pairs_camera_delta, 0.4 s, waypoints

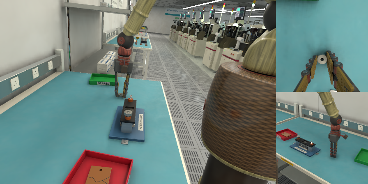R -93 4 966, -12 91 39, 97 3 22, 28. Camera 1257, 11 -92 -38

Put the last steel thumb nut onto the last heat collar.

position x=+15 y=-71 z=-47 rotation rx=+1.8 ry=-12.7 rz=-5.4 grip=-4
